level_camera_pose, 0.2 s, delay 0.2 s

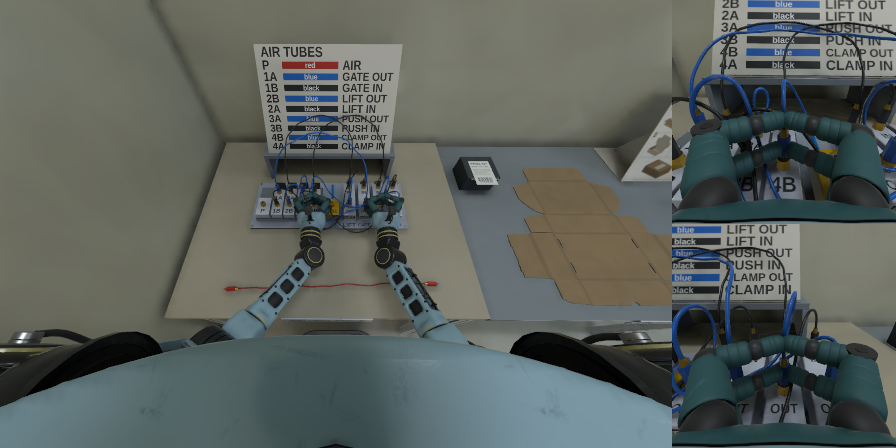R 150 585 448, 0 -1 100, 100 0 0, 0, tips 19 -6 108, 19 6 108, -19 9 110, -19 -9 110. L -73 586 449, 0 -1 100, 100 0 0, 0, tips 19 5 108, 19 -5 108, -19 -9 110, -19 9 110. Base. Head 0 60. Camera 682, 0 87 50, 100 0 0
R538646362500499600600500500000t500500500i500500500m500500500r500500500 L482647362500499600600500500000t500500500i500500500m500500500r500500500 B500500500 E500500

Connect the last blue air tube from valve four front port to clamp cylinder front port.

R538649362500500600600500500000t500510491i500484485m500481483r500519483 L482649362500500600600500500000t500494495i500510492m500513490r500487490 E499500
